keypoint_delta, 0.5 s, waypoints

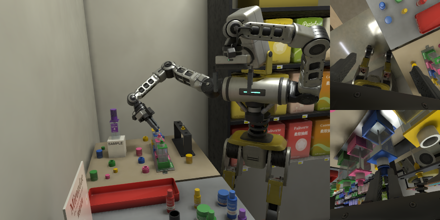R -68 426 1299, 61 73 -30, 43 1 90, 13. L 236 159 891, 0 100 0, -86 0 51, 110. Base. Camera 1395, -1 24 97, 100 5 0

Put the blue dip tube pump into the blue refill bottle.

R499499501493498479512497521 L500500501 B500500500
